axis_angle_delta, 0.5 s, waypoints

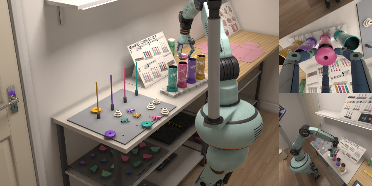R 412 -347 230, 0 2 -100, 81 59 1, 50, tips 0 -32 146, 29 17 146, -29 17 146. Base. Camera -680 1596 1057, 53 -72 -44, -80 -59 0

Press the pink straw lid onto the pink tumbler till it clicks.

position: 0.2 -0.1 -3.2; gripper: 3.5; thumb: 0.0 2.5 -1.0; index: -3.0 -1.7 -1.5; middle: 3.1 -1.9 -1.7
